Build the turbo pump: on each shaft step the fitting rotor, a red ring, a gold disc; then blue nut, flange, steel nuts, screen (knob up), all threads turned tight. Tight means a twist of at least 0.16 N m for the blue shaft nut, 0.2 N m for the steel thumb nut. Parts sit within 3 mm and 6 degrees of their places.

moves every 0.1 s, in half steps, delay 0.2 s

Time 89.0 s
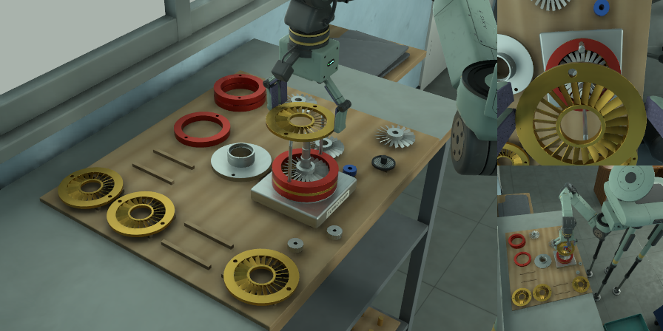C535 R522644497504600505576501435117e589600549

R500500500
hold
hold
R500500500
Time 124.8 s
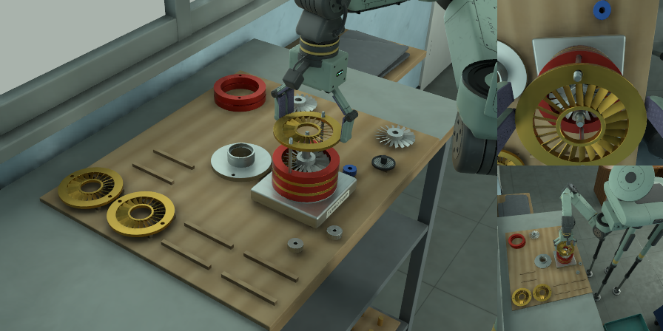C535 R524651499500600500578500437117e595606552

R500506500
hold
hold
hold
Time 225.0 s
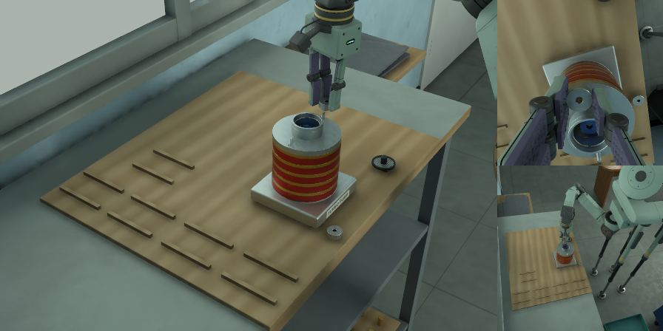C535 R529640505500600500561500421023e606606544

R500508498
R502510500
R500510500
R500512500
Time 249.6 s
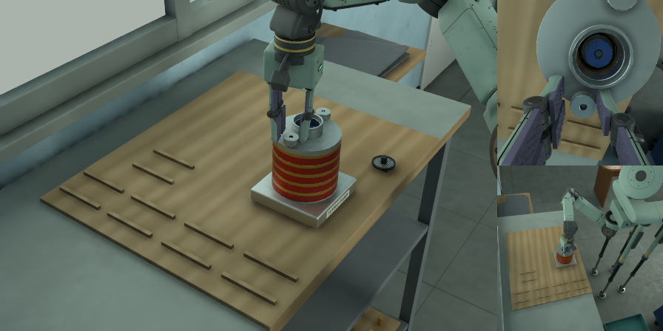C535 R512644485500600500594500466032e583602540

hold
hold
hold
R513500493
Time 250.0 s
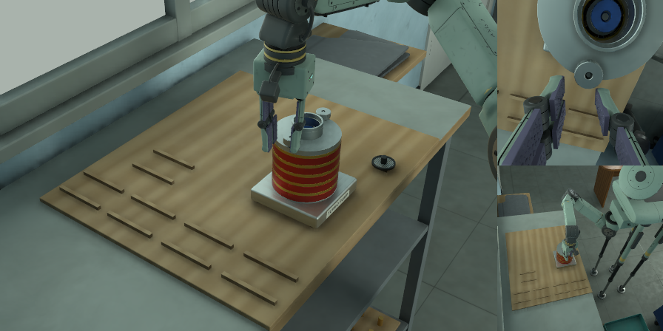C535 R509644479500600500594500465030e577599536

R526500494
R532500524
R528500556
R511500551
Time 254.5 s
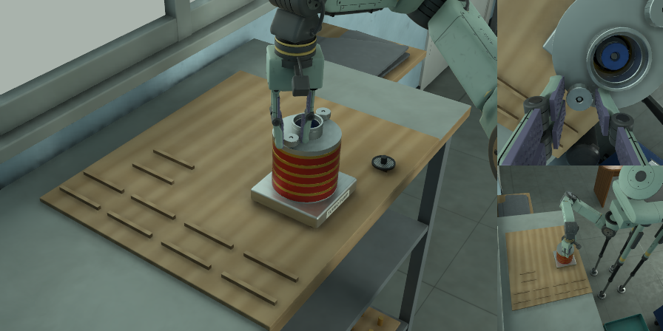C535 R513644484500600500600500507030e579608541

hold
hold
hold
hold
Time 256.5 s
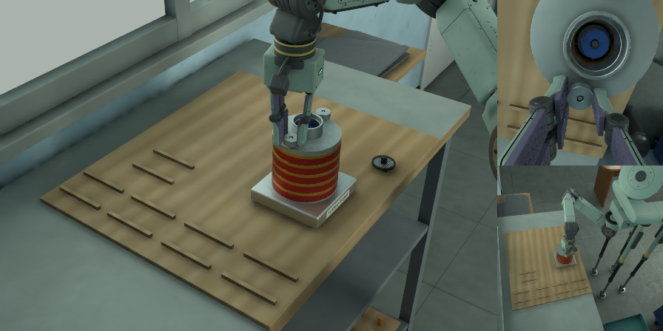C535 R513644484500600500593500463023e582602539

R502500500500516500500
R502500500500524500500
R502500500500534500500
R500500500500540500500e504490496
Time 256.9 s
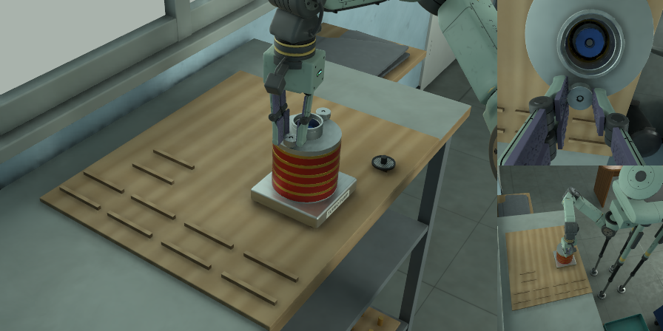C535 R513644484500600500589500454023e583600539

R500500500500538500500e496506502
R502500500500526500500
hold
hold
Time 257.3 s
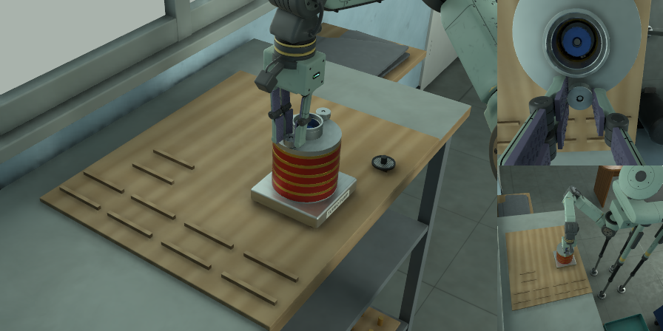C535 R513644484500600500575500434023e583599538

hold
R500500500500500500500
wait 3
R500500500500500500510
R500500500500500500507
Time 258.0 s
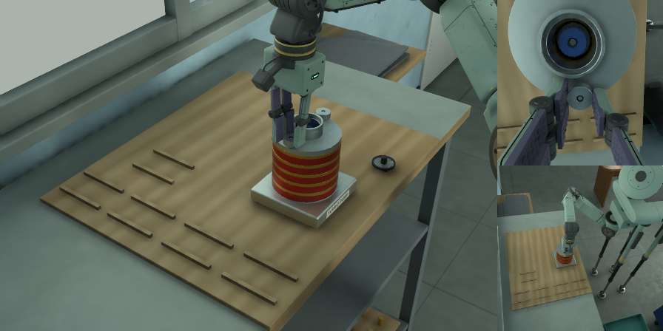C535 R513644484500600500572500430023e583599538

hold
hold
R500500500500482500500
R502498500500440500500
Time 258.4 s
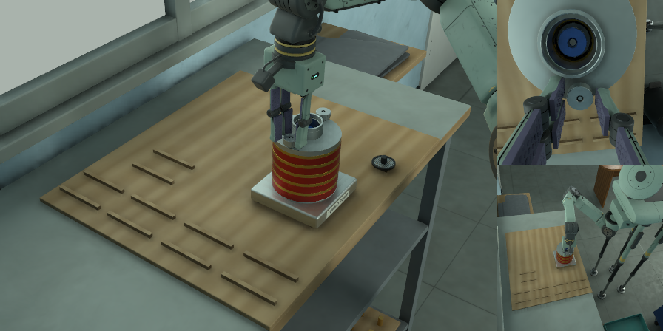C535 R513644484500600500572500430030e583599538

R502500500500402500500
R500502502500384500500e479538509
R500502500500398500500e490514501
R500500500502444500500
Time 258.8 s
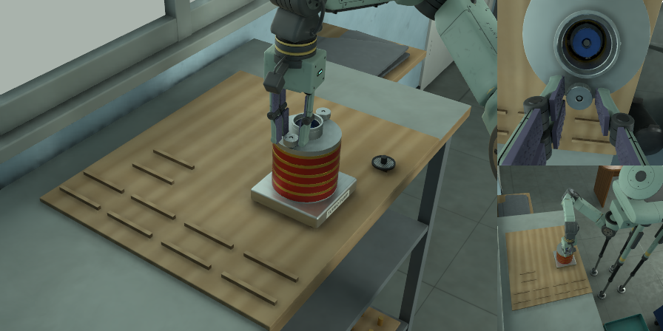C535 R513644484499600500592500460030e581605540

hold
R500500500500498500500
hold
hold
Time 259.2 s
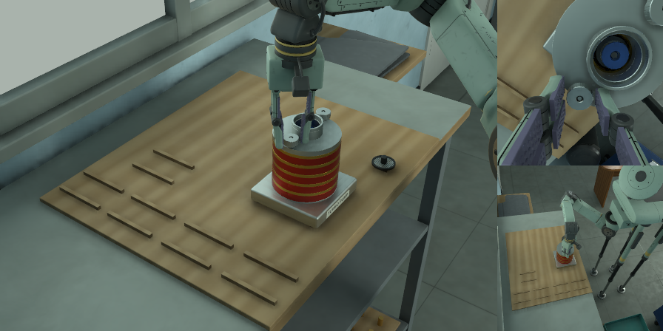C535 R513644484499600500600501506030e580606540

R500500500500500500483
hold
hold
hold
hold
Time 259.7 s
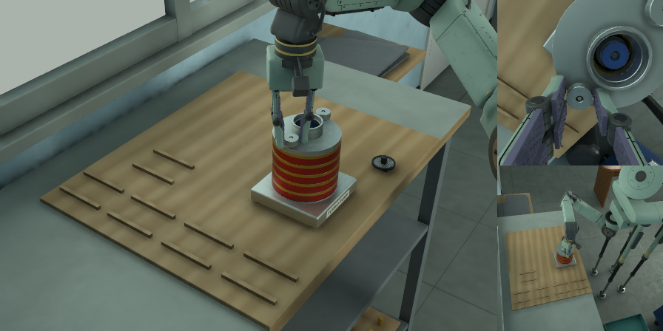C535 R513644484499600500600501507025e580607540

hold
hold
hold
R500500502500506498500
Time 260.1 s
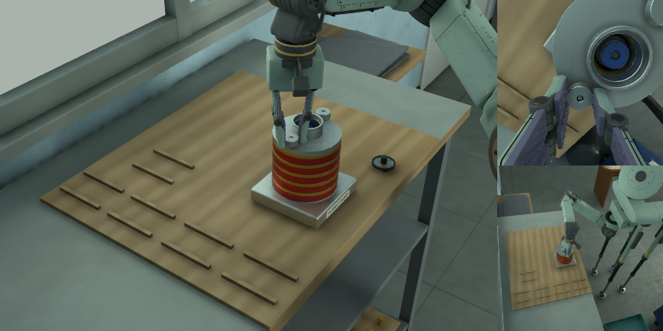C535 R513644484499600500600501507023e580607540

R500500502500520498500
R500500502500534500500
R500500502500540500500
R500500502500538500500
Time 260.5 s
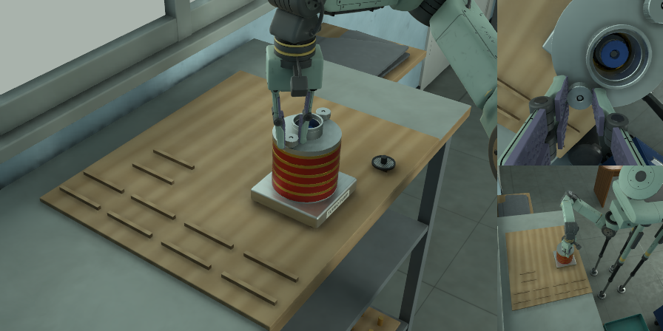C535 R513644484500600500600500502023e580606540

R500500502500528500500
R500500502502520500500
R500500502502516500500
R500500502500516500500
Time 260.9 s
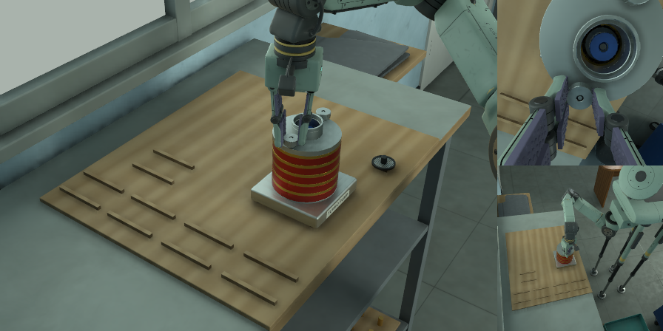C535 R513644484500600499598500479023e582603539

R500500502500516500500
R502500502500516500500
R502500502502516500500
R502500502502516500500
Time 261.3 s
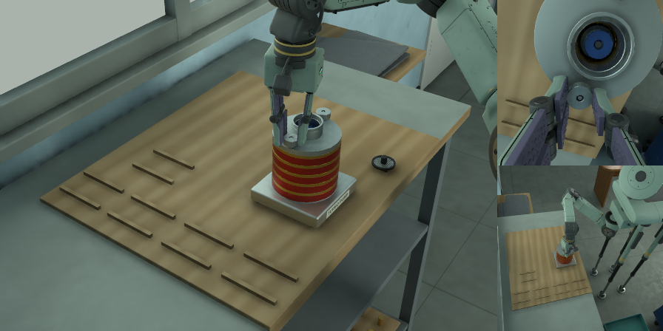C535 R513644484500600499595500469023e582602539

R500500500500496500500
hold
hold
hold
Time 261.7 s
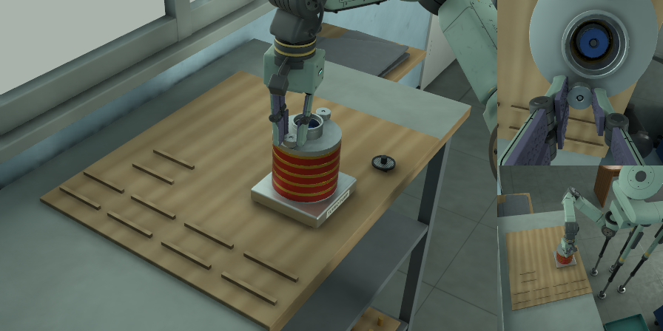C535 R513644484500600500593500463023e583601539

hold
R502502502500512500500
R502504502500530500500
R502504502500564498500e506488496
R502504502500586498500e504490496
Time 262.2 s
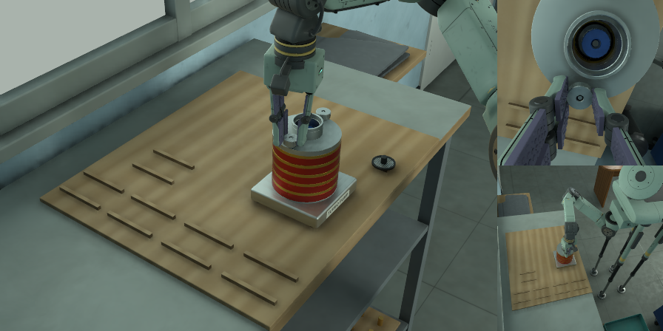C535 R513644484500600499593500464023e583601539

R502504502500566498500
hold
hold
hold
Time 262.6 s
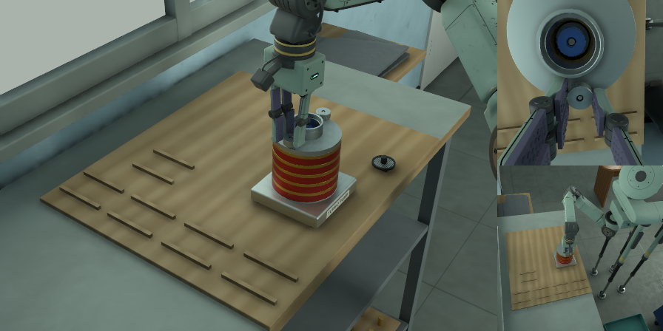C535 R512644484499600499568500427023e584598538

R500500500500500500500
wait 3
R500500502500500500510
R500500500500500500507
hold
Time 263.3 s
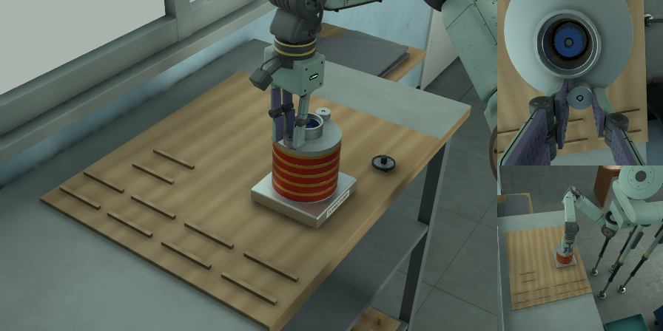C535 R512644484499600499567500426023e584598538

R500500500
R500494500
R502480500500502498500
R504460502500504498500
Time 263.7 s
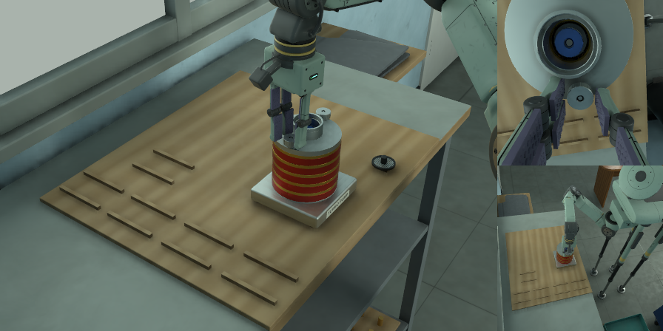C535 R512644484499600499567500426030e584598538

R504440504
R511436515500502500504
R524448534500502500500
R538470555500504500500
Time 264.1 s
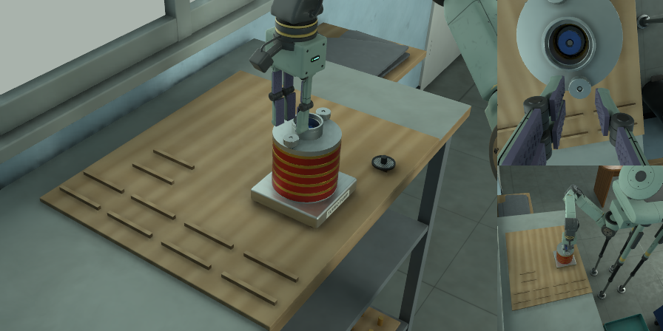C535 R513635485500600499566499425030e585595536

R551486574500504500500
R553498574500504500500
R546514565
R533536548502504498500
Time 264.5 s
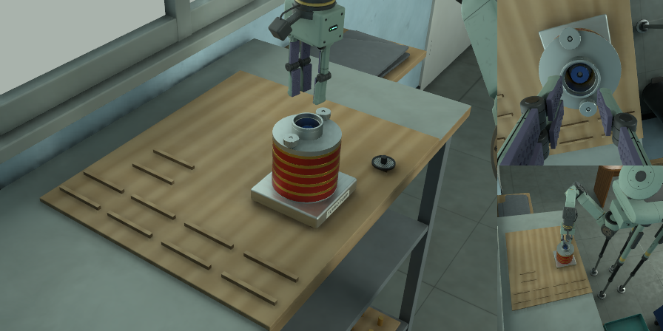C535 R522629497500600499564500423034e595595538

R518560527
R507568511
R502558502500500500500
R510538505500500500496
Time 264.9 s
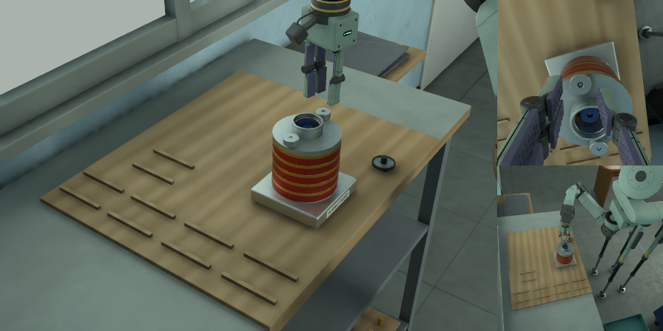C535 R528638505500600500562500422034e605602542

R531518512
R535504516
R499498512
R466500500
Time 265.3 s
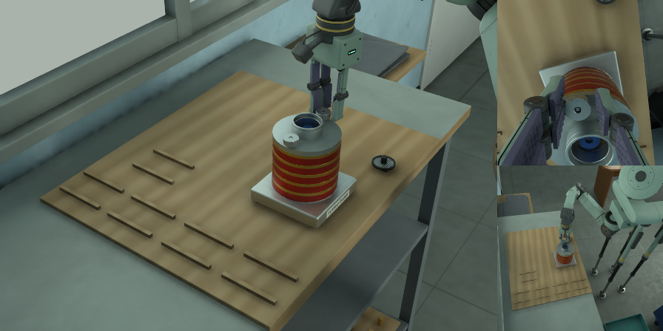C535 R531645507500600500562500422031e609607544

R451500487
R462500475
R484500473
R515500485
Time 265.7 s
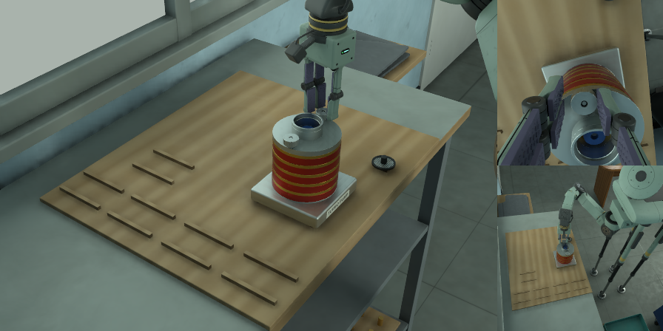C535 R527644506502600499563499422032e606607544

R549498513
R548498535
R510498527
R473498508
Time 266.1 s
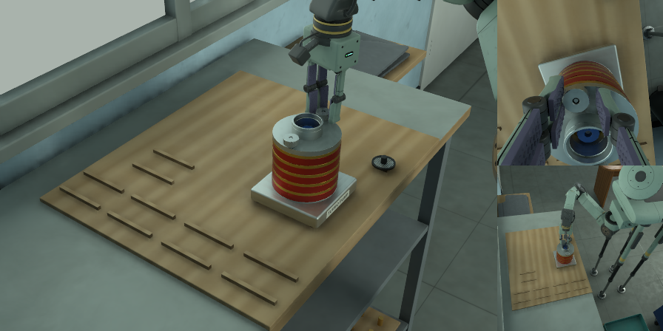C535 R530644505499600500562501422032e607607544

R453500487
R464502475
R486500475
R507500482502496502500
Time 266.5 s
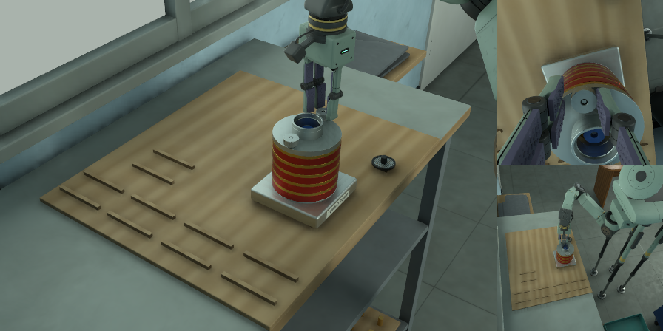C535 R527644506501600499563498422032e606607544

R516500503500482502500
R513500519500462502500e518516505
R507500517500442500500e514504501
R502500504500440500500e502502500
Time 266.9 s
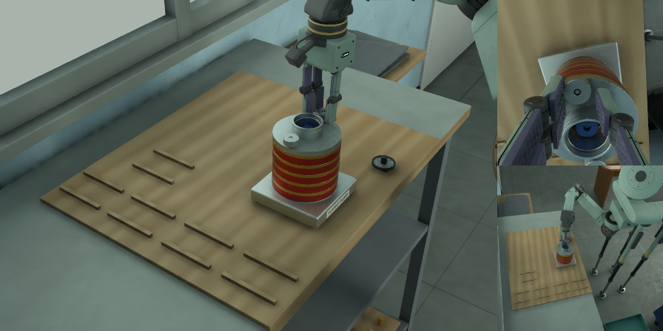C535 R527644504500600500569500427030e604607544

R500500500500462500500
R500500500500486500500
hold
hold
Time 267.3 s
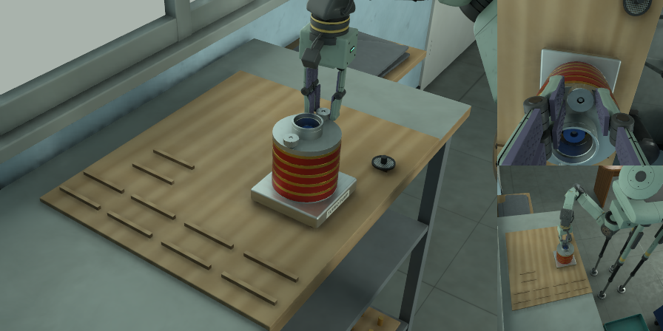C535 R528644505500600500588500453030e606608544

R500500500500500500483
hold
hold
hold
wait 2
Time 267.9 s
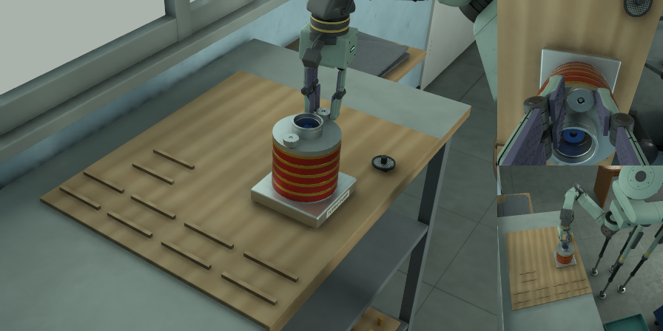C535 R528644505500600500589500454030e606608544

hold
hold
hold
hold
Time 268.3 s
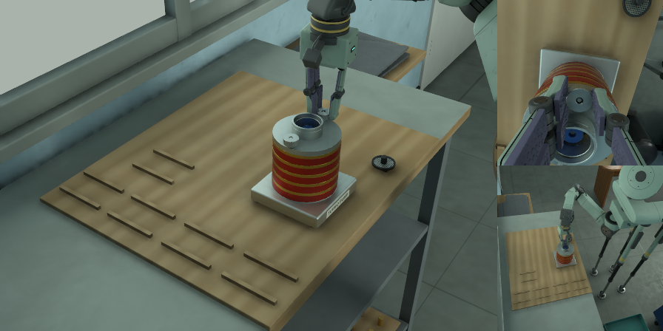C535 R528644505500600500589500454024e606608544

R498500500500506500500
R498500500500520500500
R498500502500534500500
R498500502500542500500
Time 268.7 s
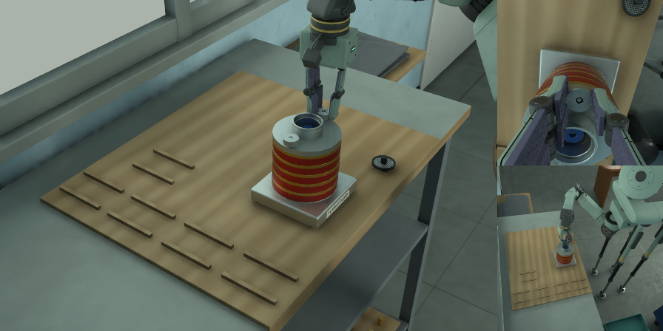C535 R528644505500600500588500452023e606608544

R498500502500540500500
R498500502500528500500
R498500502500520500500
R498500502502516500500
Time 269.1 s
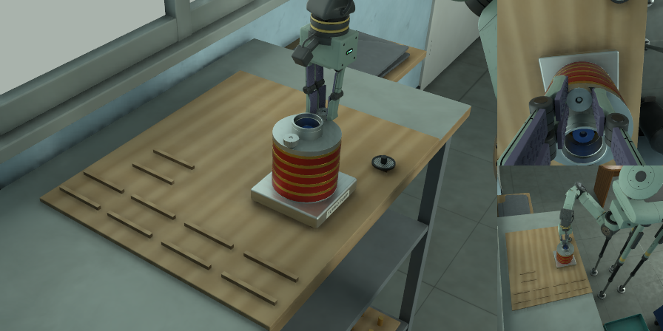C535 R528644505500600499573499432023e607605543

R498500502502516500500
R498500502500516502500
R498500502500516502500
R498500502500516500500
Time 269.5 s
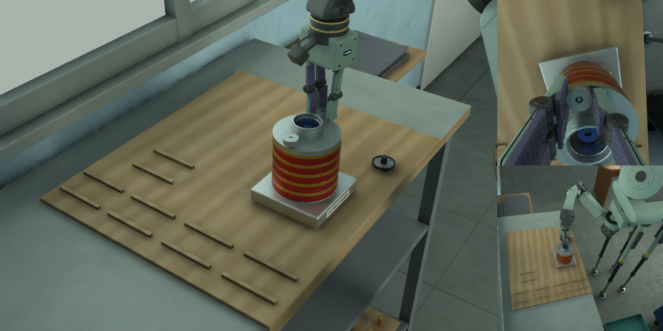C535 R528644505501600500566499425023e608603542

R498500502502516500500
R500500502500516500500
R500500504500516500500
R500500504500516500500
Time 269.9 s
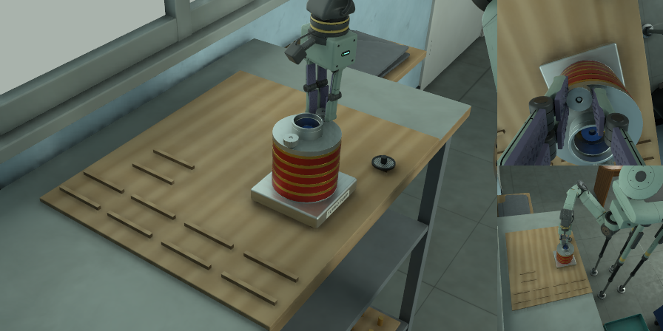C535 R528644505500600500558500419023e609601542

R500500502502518500500
R500500502502528500500
R500500502500536500500
R500500502500540500500e500500500
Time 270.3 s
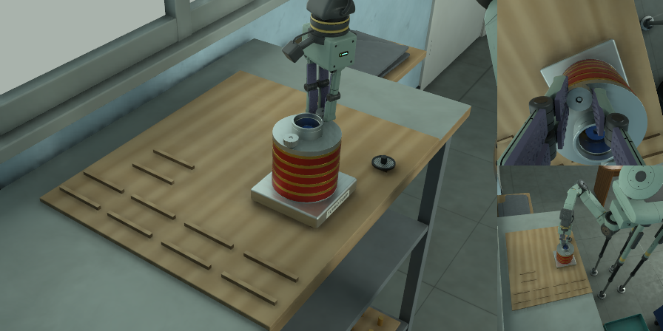C535 R528644505500600500549500413023e609600541

R500500502500536500500e493514508
R500500502500522500500
hold
R502500502
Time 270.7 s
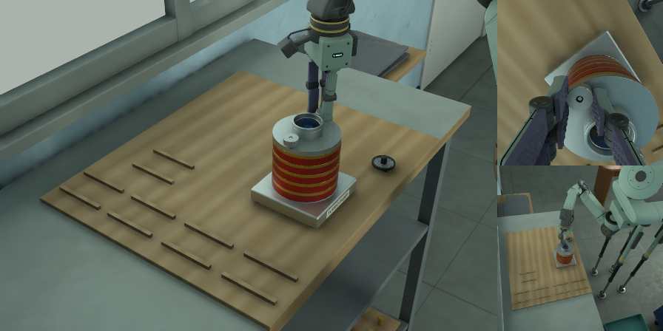C535 R528644505500600499526499404023e609600541

hold
R502500502500502500510
R502500502500502500507
hold
hold
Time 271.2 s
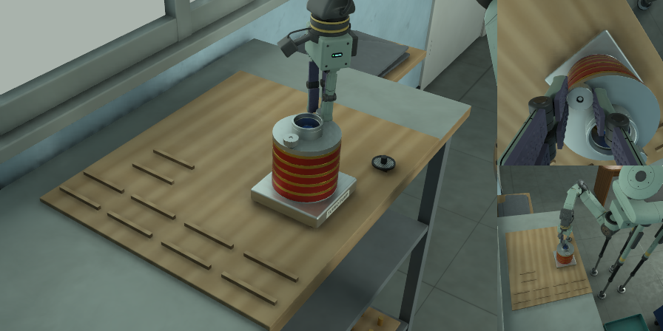C535 R528644505500600499525499403026e610600541

R500500500502484500500
R500500500502440500500
R500500500500400500500
R500502500500384498500e481536515
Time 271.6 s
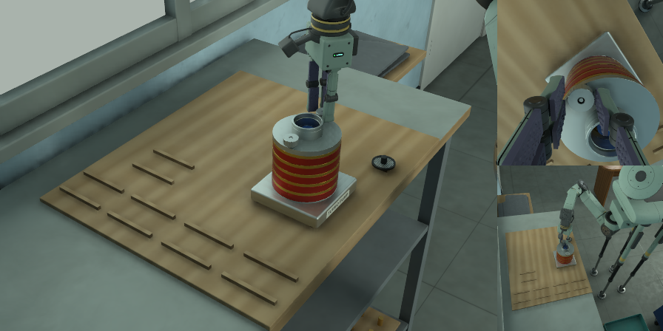C535 R528644505499600500533500406030e610600541

R498500500500400500500e488516505
R500500498500444500500
R500500500
hold
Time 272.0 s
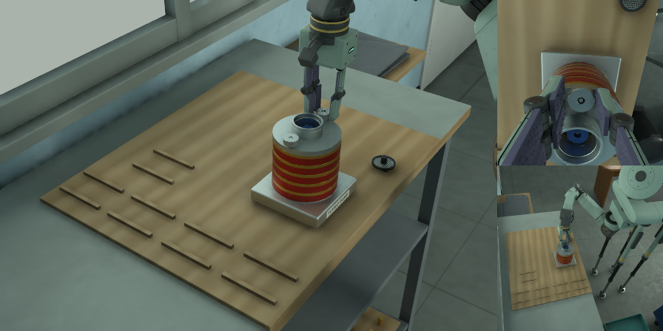C535 R528644505500600500587500451030e606607544

hold
R500500500500500500483
hold
hold
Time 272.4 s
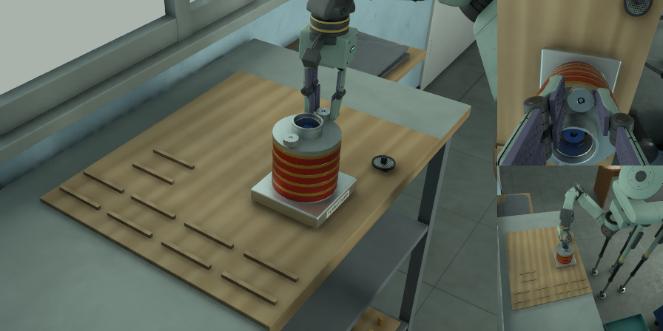C535 R528644505500600500589500453030e606608544

hold
hold
hold
hold
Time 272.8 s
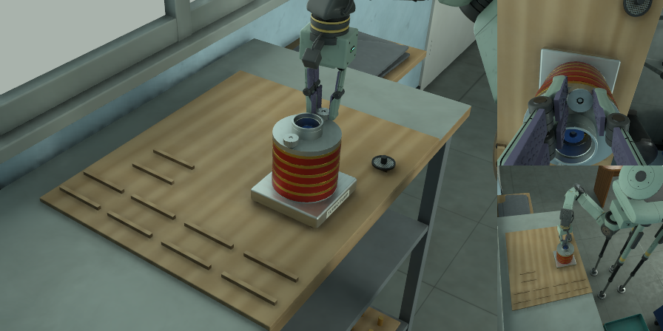C535 R528644505500600499589500454024e606608544

hold
R498500500500506500500
R498500500500520500500
R498500500500532500500
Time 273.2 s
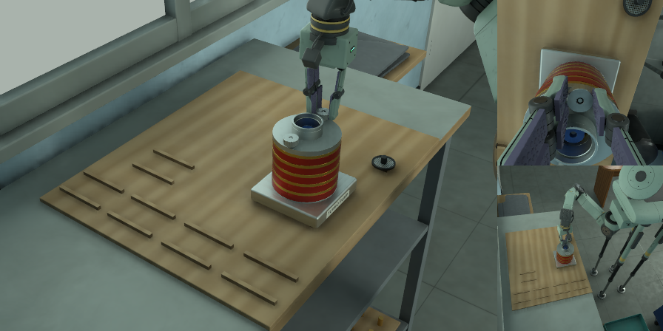C535 R528644505500600499588500453024e606608544

R500500500500538500500
R500500500500538500500
R500500500500528500500
R500500500500496500500
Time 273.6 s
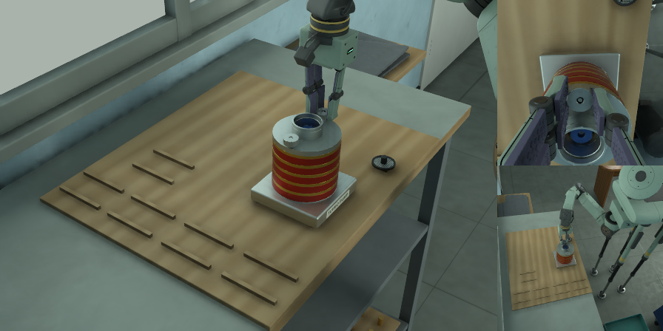C535 R528644505500600499576500436023e607605543

hold
hold
hold
hold
